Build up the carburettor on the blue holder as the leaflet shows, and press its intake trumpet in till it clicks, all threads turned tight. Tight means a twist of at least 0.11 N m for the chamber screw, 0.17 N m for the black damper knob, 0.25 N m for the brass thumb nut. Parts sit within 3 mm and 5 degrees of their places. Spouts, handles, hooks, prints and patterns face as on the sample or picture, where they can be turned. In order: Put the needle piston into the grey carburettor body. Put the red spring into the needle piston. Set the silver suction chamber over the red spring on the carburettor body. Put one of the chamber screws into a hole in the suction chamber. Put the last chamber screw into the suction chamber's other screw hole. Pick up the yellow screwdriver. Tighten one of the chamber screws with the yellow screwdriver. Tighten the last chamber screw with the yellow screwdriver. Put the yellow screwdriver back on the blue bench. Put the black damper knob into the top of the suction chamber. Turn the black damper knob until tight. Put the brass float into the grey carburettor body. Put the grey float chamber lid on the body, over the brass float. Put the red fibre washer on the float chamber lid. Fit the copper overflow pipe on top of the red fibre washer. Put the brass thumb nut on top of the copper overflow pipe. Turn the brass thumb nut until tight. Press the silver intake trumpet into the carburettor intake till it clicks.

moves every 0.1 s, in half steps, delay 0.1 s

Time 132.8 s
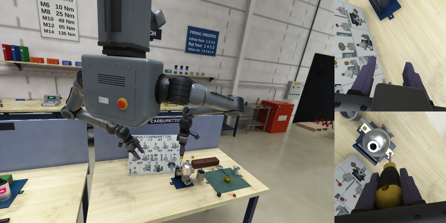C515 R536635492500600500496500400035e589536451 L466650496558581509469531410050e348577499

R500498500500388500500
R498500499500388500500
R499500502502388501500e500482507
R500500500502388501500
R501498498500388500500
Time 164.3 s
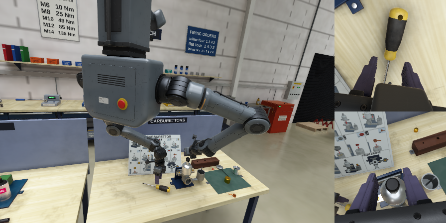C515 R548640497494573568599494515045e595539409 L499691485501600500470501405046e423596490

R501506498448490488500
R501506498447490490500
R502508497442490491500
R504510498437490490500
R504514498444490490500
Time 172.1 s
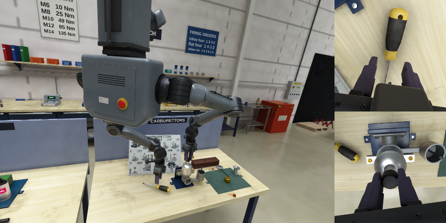C515 R549652496500600500597500523028e588540450 L499691485501600500470501405046e423596490

R500500500500616500500e500516488
R500500500500618500500
R500500500501618498500
R500500500501616498500
R500500500500618500500e498514492
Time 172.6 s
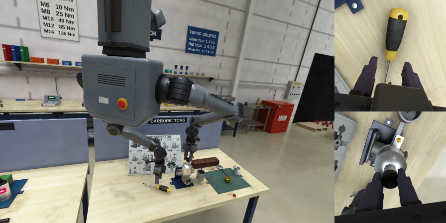C515 R549652496500600500564500423028e588545446 L499691485501600500470501405046e423596490

R500500500498618499500
R500500500498616499500
R500500500498618499500
R500500500498618499500
R500500500498616499500e498514492
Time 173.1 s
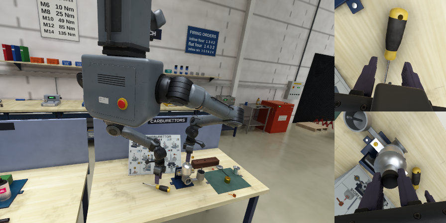C515 R549652496500600500458500409028e588550442 L499691485501600500470501405046e423596490

R500500500500616500500
R500500500500618500500
R500500500499618502500e496512495
R500500500499616502500
R500500500500616500500
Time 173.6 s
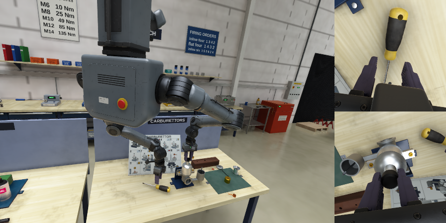C515 R549652496500600500400500498028e587554440 L499691485501600500470501405046e423596490

R500500500500610500500
R500498500499568502500
R500498500500524500500
hold
hold
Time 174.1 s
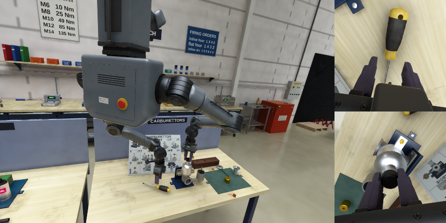C515 R549652496500600500413500549028e586556439 L499691485501600500470501405046e423596490

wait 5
R500498500500500500510
R500498500500500500508
hold
hold
R500498500
hold
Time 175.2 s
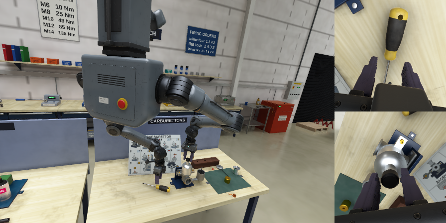C515 R549652496500600500413500549036e586556439 L499691485501600500470501405046e423596490

R500500500500472500500
R500500500500426500500e505486508
R500500500499394502500
R501500498499384502500
R500500500500382500500
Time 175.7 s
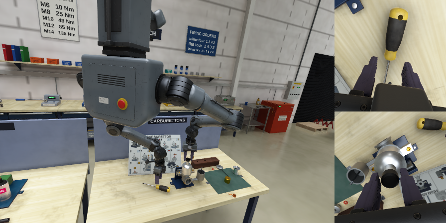C515 R549652496500600500405500469036e587553441 L499691485501600500470501405046e423596490

R500500500500382500500e504480512
R500500500500384500500
R500500500500384500500
R498500499500382500500
R500500500500382500500e504480512
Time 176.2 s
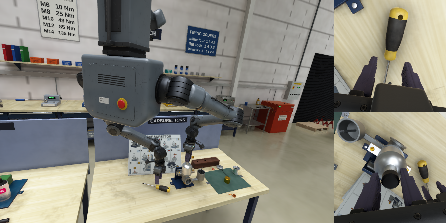C515 R549652496500600500475500403036e588549443 L499691485501600500470501405046e423596490

R500500500500384500500
R500500500500384500500
R500500500499382502500
R500500500499382502500
R500498500502384501500e500478514
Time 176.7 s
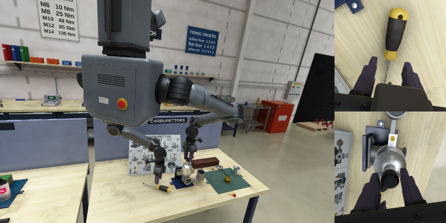C515 R549652496500600499577500436036e588544447 L499691485501600500470501405046e423596490

R500500500502384501500
R502500501500382500500
R500500500500382500500
R500500500500382500500
R500500500500384500500e498476518
